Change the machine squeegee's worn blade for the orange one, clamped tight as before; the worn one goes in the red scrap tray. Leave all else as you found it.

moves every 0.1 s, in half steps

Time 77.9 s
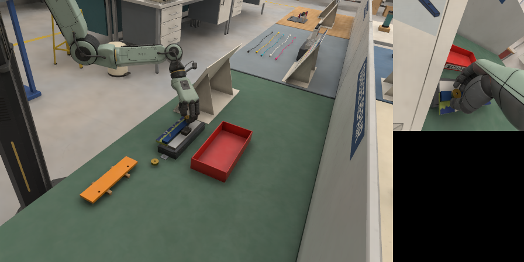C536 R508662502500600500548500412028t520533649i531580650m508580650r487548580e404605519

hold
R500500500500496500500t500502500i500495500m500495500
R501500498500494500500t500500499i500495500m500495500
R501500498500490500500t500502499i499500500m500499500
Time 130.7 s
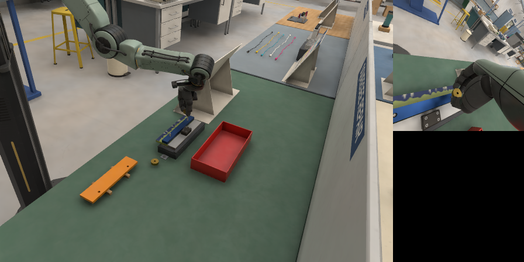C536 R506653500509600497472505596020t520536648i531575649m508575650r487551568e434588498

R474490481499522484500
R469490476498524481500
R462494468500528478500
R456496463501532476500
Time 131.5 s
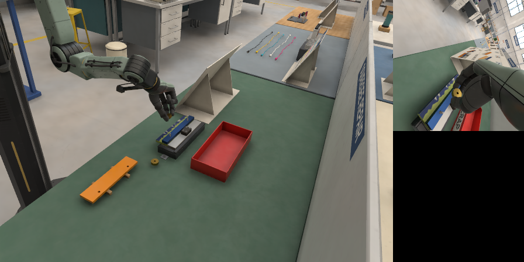C536 R486650482538592489528500596020t520536648i531575649m508575650r487551568e392608504

R422502426521556493500
R426510424523560507500
R430518425528564520500
R441532433527566527500
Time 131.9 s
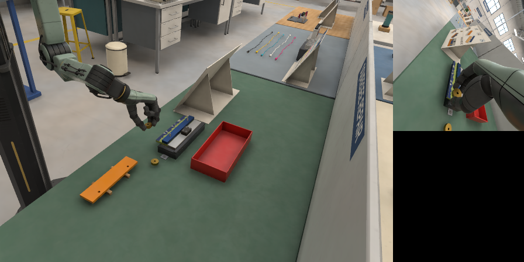C536 R469653465526596493569487571020t520536648i531575649m508575650r487551568e380610508

R455548447523564529500
R470562465517560528500
R485570481512554526500
R494570490506546519500
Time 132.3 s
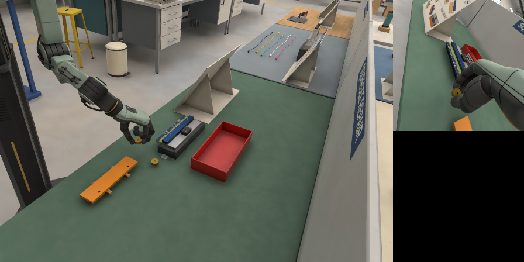C536 R462667459504600500594496533020t520536648i531575649m508575650r487551568e378610510

R500564496503540513500
R500546500501528507500
R500528500499516502500
R500514500498508499500
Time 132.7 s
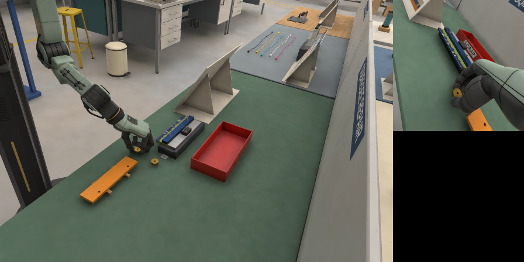C536 R462676459500600501599500515020t520536648i531575649m508575650r487551568e376610512

hold
R500502500
hold
Rt501506499m500497499r500501500
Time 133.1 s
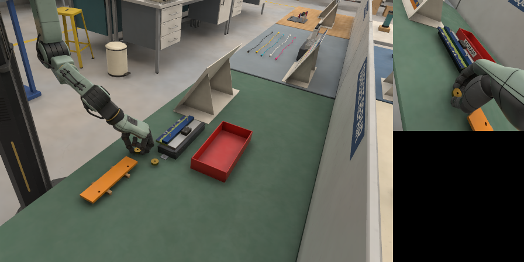C536 R462676459500600500599500515020t520536648i531575649m508575650r487551568e376610513

R500498500t500502500i500499500m500499500
Rt500499500i500501500m500501500r500499500
R500496500r500499500
R500494500i500501500m500501500
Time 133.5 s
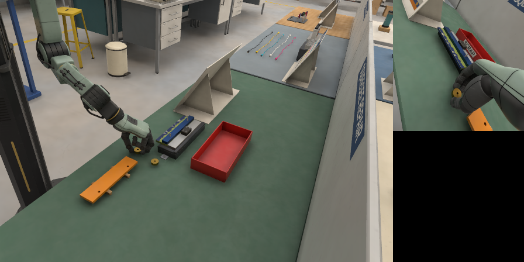C536 R462676459500600500599500515022t520534648i531576649m508576650r487550568e376610513

R500482500500506500500t500499500i500501500m500501500
R500464500500512500500t500497500i500503500m500503500
R503444504500516500500t500494500i500506500m500507500r500499503
R508428506500522500500t500495500i500506500r500499506
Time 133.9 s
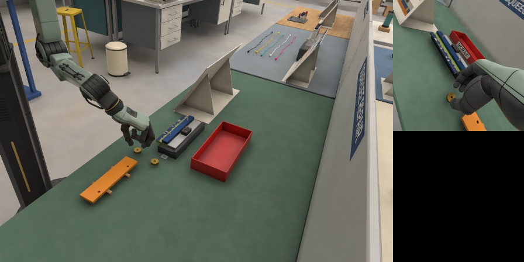C536 R463666459500600500600500504031t520531648i531580649m508581650r487550569e374610515

R524424514499528502500r500499506
R544432524500532500500r500499507
R566454537500532500500r500499506
R582476547500532500500r500499505
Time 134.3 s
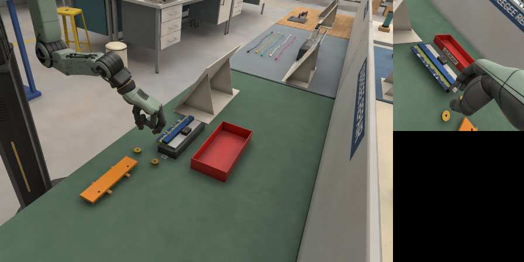C536 R474653465499600500598500480035t520529648i531583649m508583650r487548578e373610515

R591494551500532500500r500500503
R593504552501530498500i500501500
R576526544501530498500
R554548531501528498500
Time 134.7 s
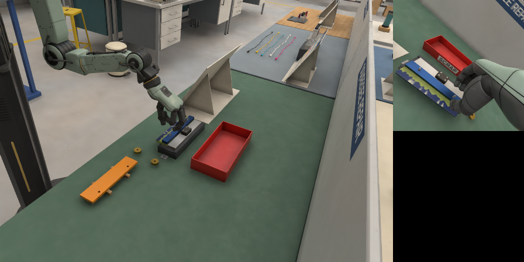C536 R492656476499600500590501457036t520529648i531584649m508583650r487548580e382610512

R529554519501518498500
R508548506
R498534499
R496520498
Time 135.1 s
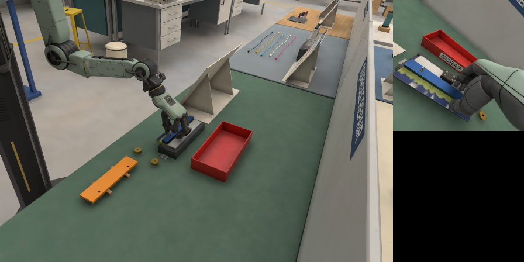C536 R495665477499600500588501452036t520529648i531584650m508583650r487548580e384610512

hold
R500504500
Rm500501500
hold
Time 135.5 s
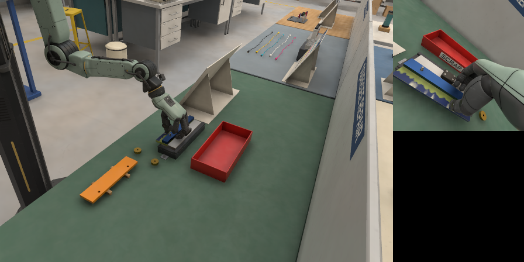C536 R495666477500600500588500453036t519529648i531584649m508583650r487548580e384610512

Rm500499500
Rt500504500i500497500m500496500
hold
Rt500504500i500497500m500495500
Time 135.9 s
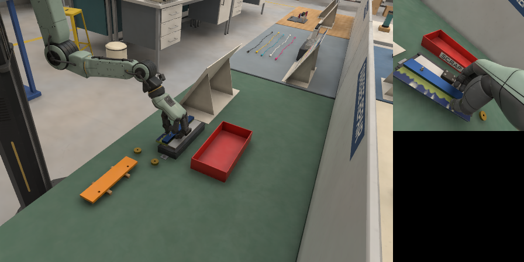C536 R495666477500600500588500453031t520531648i531582650m508580650r487548580e384610512

Rt500504500i500496500m500495500
Rt500504500
Rt500504500i500496500m500495500
Rt500504500i500496500m500501500
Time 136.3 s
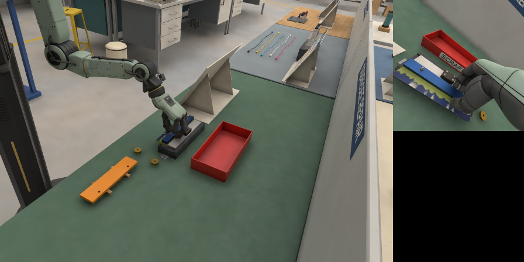C536 R495666477500600500588500453024t520534649i531578650m508576650r487548580e384610512

Rt500505500
R498504499t500499500i500496501
Rt501509498i499497499m500494498r500500499
Rt502521493i498491497m499488496r500500497
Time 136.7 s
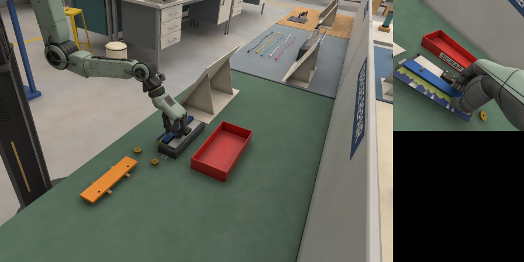C536 R495666477500600500588500453022t520535649i531576650m508576649r487548579e384610512

Rt503533487i497486494m499484493r500500496
Rt503533487i498485495m499485494
Ri498485495m499484494r500500497
Rr500500497
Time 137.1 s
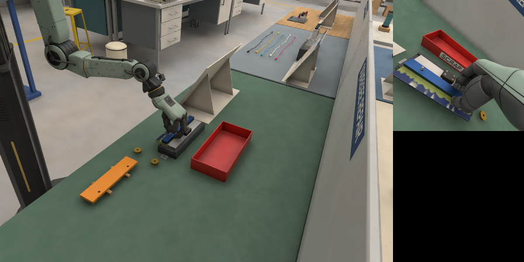C536 R495666477500600500588500453019t520537648i530575650m508575649r487548575e384610512

Rm499484493r500500497
Rr500500497
R498500499504500497500r500501497
R498498499509500495500
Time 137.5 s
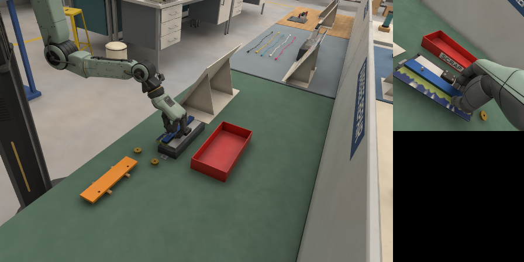C536 R495666477501600502588500453019t520537648i530575650m508575649r487549571e383610512

R499496497512500495500t503531488i498484494r500501497
R499492497512500493500
R498486499512500495500
R500482500509500495500r500502499
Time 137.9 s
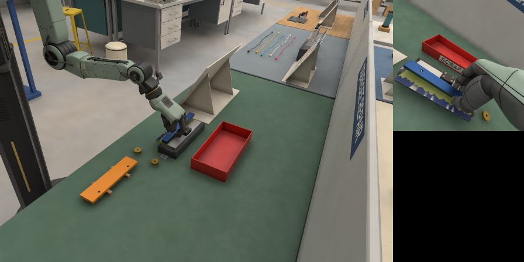C536 R495664477505599510588500453019t520537648i530575649m508575649r487550569e382610512

R500476500
R500470500
R500466500497500501500
R500462496494500504500
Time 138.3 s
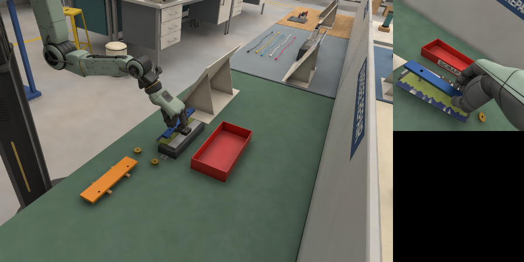C536 R495657477505599510588500453019t520537648i530575649m508575649r487552568e382610512

R496466471494500504500
R489474441494500504500
R486484420496500503500
R482494409
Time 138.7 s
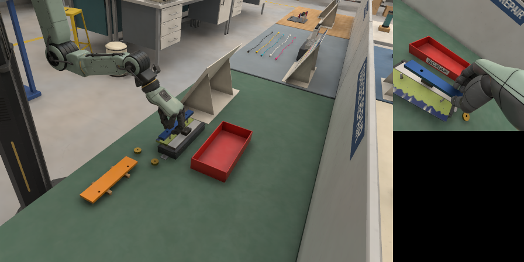C536 R492652463503600506588500453019t520537648i530575649m508575649r487552568e386609509

R481500406
R483500407
R483498407
R481498406
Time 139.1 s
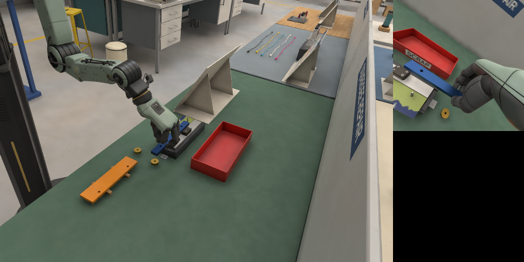C536 R489653444503600506588500453019t520537648i530575649m508575649r487552568e390608502

R481498406
R481498406
R483502407
R484508410
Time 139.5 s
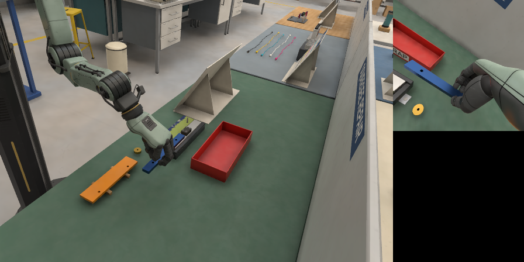C536 R484653421503600507588500453019t520537648i530575649m508575649r487552568e395605492

R486524429
R489544450
R494558472
R497562487
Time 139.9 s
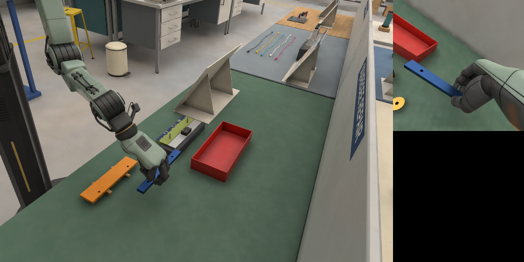C536 R482662411503600507588501453019t520537648i530575649m508575649r487552568e398602484

R499560497
R499554502497502501500
R500542504492502503500
R502526505489500504500
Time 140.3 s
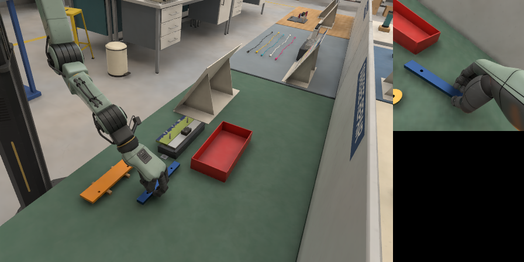C536 R482674410502600504588501452019t520537648i530575649m508575649r487552568e399602484

R500512504491500505500
Rt502531488r499500499
hold
hold
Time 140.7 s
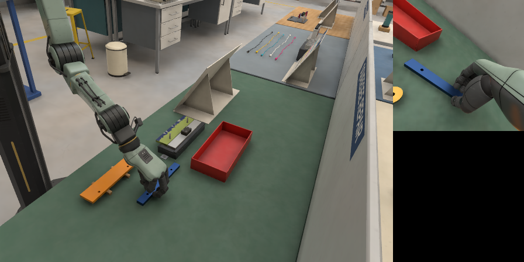C536 R482676410500600500588500452019t520537648i530575649m508575649r486552567e399602485

Rt501527491i498487496m499486495
Rt500511497i499494498m500494498
R500496500t500499500i500501500m501500500
R500494500m500501500
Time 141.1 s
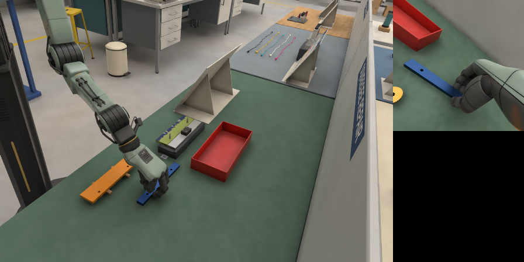C536 R482675410500600500588500452022t520535649i530576650m508576650r486552567e399602485

R500480500i500501500
R499464502499496497500t500500499i500501500m499501500
R499450502495480493500t500497500i500503500m500503500r501499503
R498442504492462489500t500495500i500505500m500505500r501499506
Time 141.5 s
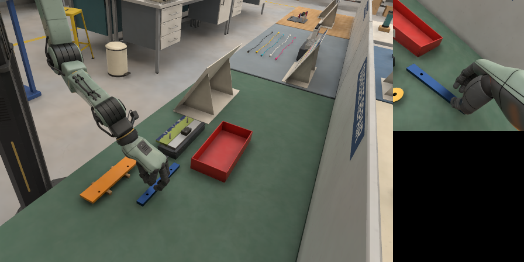C536 R482668410502600498591497458023t520535648i530577650m508577650r486551567e397603486

R496438509489448486500t500496501i500503500r500499506
R496438518486440484500i500502500r500499507
R497444534481434484500r500499506
R495454551477430484500r500499505
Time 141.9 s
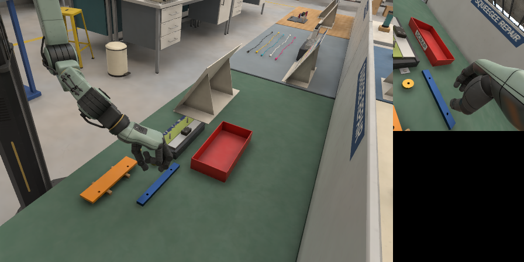C536 R482655414516598490599484502031t519531649i530581650m508581650r486550576e394603485

R495466569473426487500r500499503
R497478588468422489500r500499502
R498490599465424490500
R498498604464428491500
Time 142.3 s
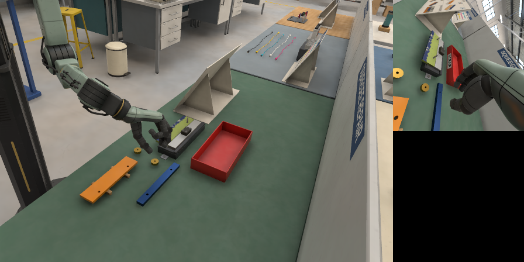C536 R482649435536591479574486565031t519531649i530581650m508581650r487548580e391606491

R496504607462430495500
R496504609457432497500
R498504608453434499500
R498504608451436500500
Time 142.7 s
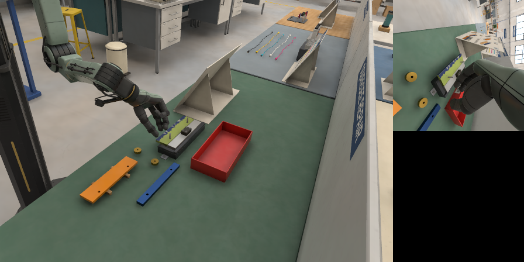C536 R482649459551581470532514594031t519531649i530581650m508581650r487548580e386609502

R497504606451438500500
R496504603450442502500
R497506592450450502500
R499508580454458502500
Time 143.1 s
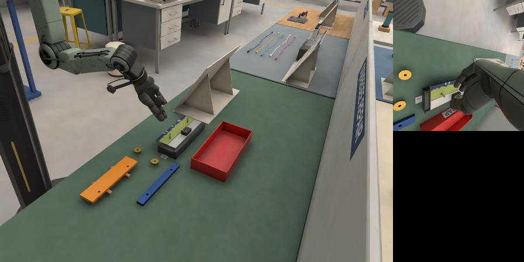C536 R482649480564568464493551586031t519531649i530581650m508581650r487548580e378610513

R500508573456462503500
R500518563454462504500
R501530552451462505500
R503540544450464507500
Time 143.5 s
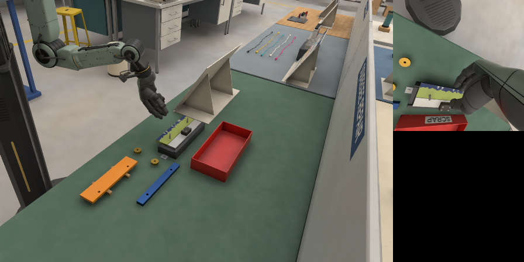C536 R483654493572557460469578555031t519531649i530581650m508581650r487548580e371610516

R506556528445466507500
R506564514450470507500
R504556506471482504500
R500540500490494502500
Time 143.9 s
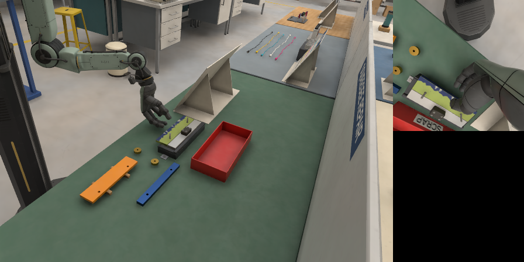C536 R484666496578547458459588523031t519531649i530581650m508581650r487548580e369610516

R499520497
R498506499500500500500
hold
hold
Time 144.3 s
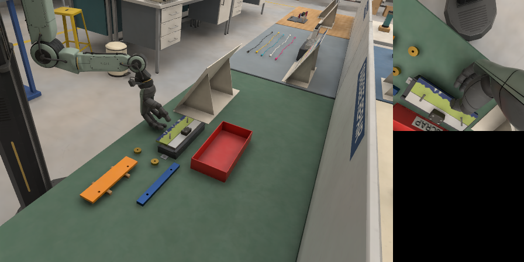C536 R484668496578547458459588522031t519531649i530581650m508581650r487548580e369610515

R506504496t500503500i500499500m501498500
R512510495t500506500i500496500m501495500
R514510494
R515508492i500496500m500496500
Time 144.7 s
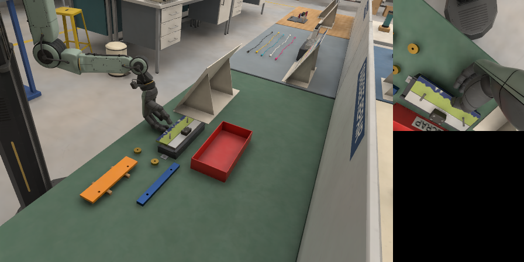C536 R487670494578547458459588522022t520536649i530578650m509577650r487548580e371610516

R518504491t500503499i500499500
R518502491t501511497i500496499m499494498r500500498
R515502492t499500500i500499500m499500500r500500501
R515500492t500504499i500498500m500498499r500500499
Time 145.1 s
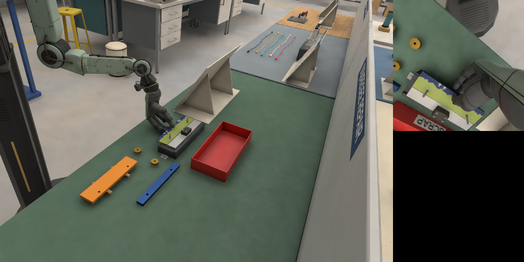C536 R490670493578547458459588522012t520543647i530575649m508573649r487548579e375610516

R512500495t499494502i500501501m500503501r500500501
R506500496
Rt500496501
hold
hold
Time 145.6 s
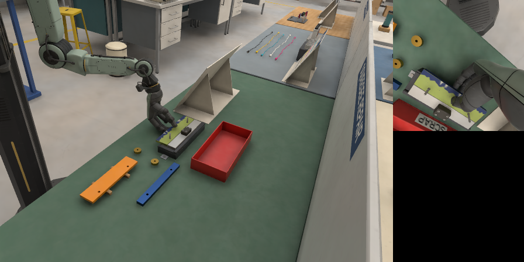C536 R492670492578547458459588522019t519537649i530576650m508575650r487548580e377610515

Rt500505500i500496500m500497500
Rt500506500i500495500m500495500
Ri500495500
Rt500505500i500494500m500495500
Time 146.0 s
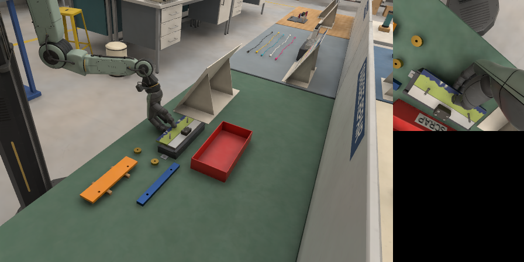C536 R492670492578547458459588522011t519542649i530572650m508572650r487548580e377610515

Rt500505500i500494500m501500500
Rt501505498i500497499m500498499
Rt502515495i499494497m500494497r500500497
Rt503523491i498489495m499489495r500500496
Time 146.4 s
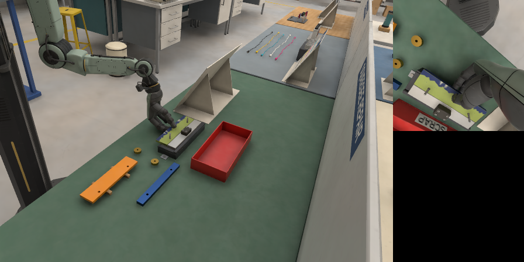C536 R492670492578547458459588522007t520544648i531570650m508570650r487548578e377610515

Rt503524490i498488495m499489494
Rt503524490i498487495m499488494r500500496
Rm499488495
Rr500500497
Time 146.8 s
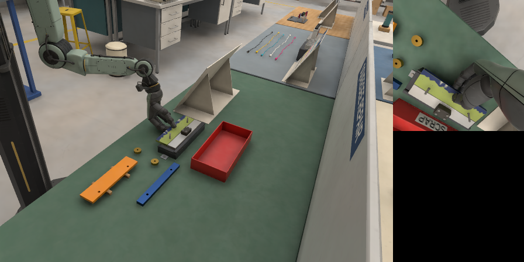C536 R492670492578546458459589522005t520545648i531569650m508569649r487548574e377610515

Rr500501497
R498502499499500497500
R498500499495500491500m499489495r500501497
R497498501491500487500
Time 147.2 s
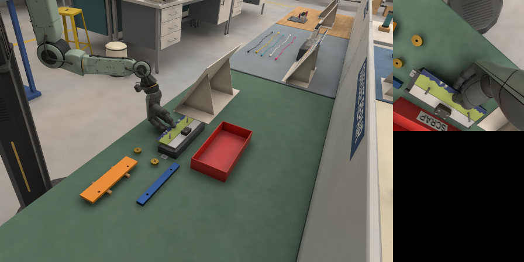C536 R492670492580542457463591520005t520545648i531568650m508569649r487550570e375610516

R499496502492500485500r500501497
R500496500493500483500
R500496500493500483500
R499496502490500484500m500491496r500502499
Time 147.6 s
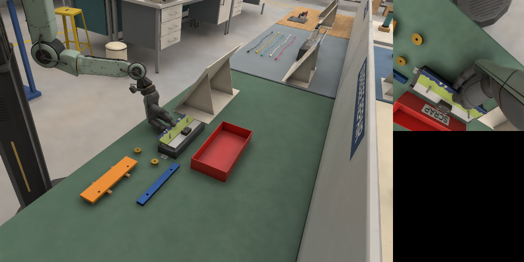C536 R492669492584530455474595515004t520545648i531568649m508568649r486550568e369610515

R497496501490500484500
R499496502494500486500
R499494502495500488500
R497490501496498494500
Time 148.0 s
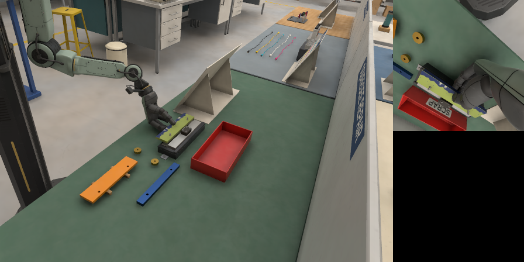C536 R492667492586518453484598509004t520545648i531567649m508568649r486552567e366610515

R498484499
R501476498
R500472500
R500472500
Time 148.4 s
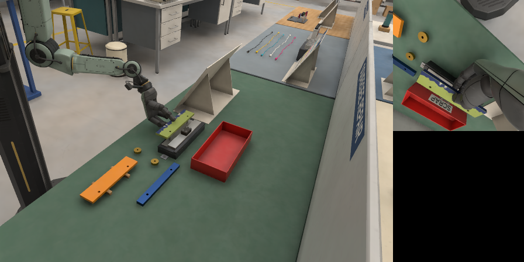C536 R491663492587518454484598509004t520545648i531567649m508568649r486552567e364610515

R500470500
R500476500
R500488500
hold
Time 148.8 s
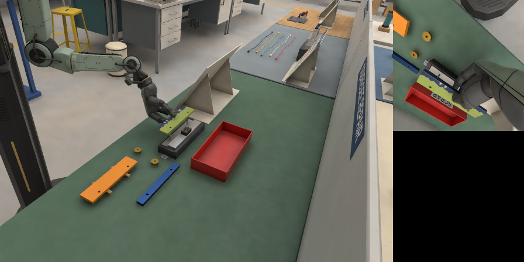C536 R491658492587518454484598509004t520545648i531567649m508568649r486552567e364610515

hold
R502486501513504495500
R503468499531508491500
R504454495547512490500
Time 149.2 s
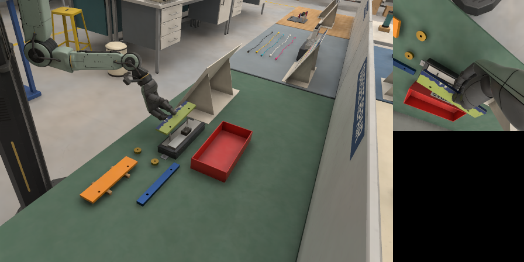C536 R492654492586522453489596525004t520545648i531567649m508568649r486552567e363610515

R506444496556514490500
R513436495563516486500
R519434494568522484500
R528434489572526484500
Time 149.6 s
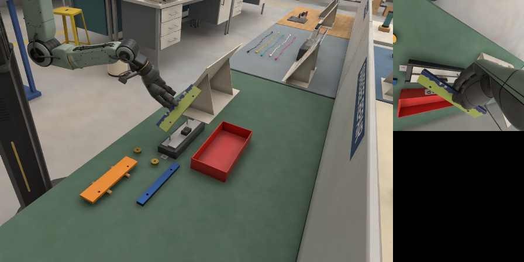C536 R495640491582537455506572569004t520545648i531567649m508568649r486552567e366610517

R538434485577532484500
R548444479577536484500
R560458474577540484500
R565474472576544486500
